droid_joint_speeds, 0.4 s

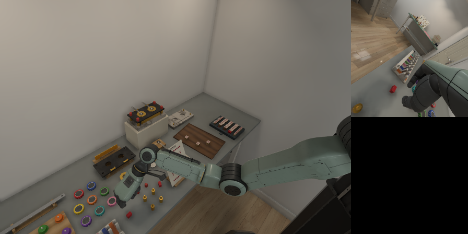R joints 14 36 63 31 -76 -73, 768 -59 102, 15 -11 -98, 58 81 -1, 15, tips 19 33 148, 20 81 150, 8 52 90, -14 49 79. Torso joints 754. Base. Camera 572 367 931, 1 -79 -62, -100 -6 5

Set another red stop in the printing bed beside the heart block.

[-0.07, -0.04, -0.04, 0.00, 0.11, -0.05, 0.87, 0.000, 0.000, 0.000, 0.000, 0.000, 0.000, 0.000, 0.000, 0.000, 0.000, 0.000, 0.000, 0.000, 0.000, 0.000, 0.000]
